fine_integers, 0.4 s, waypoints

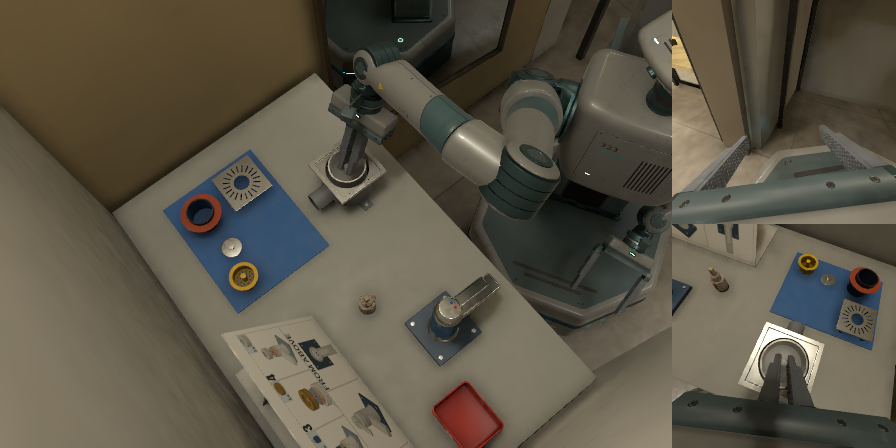R 356 -540 914, 40 -12 -91, -27 -96 0, 11. L 233 110 350, 84 -21 -50, -11 -97 23, 128. Base. Camera 900 -233 2150, -31 -21 -93, -39 92 -7
35576,-54019,91412,29821,-4163,6511,1060,23301,11004,34960,25174,204,14084,12800,0,0,0

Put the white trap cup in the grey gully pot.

35512,-54026,90202,29819,-4165,6501,614,23289,11001,34963,25156,205,14103,12800,17,-16,4
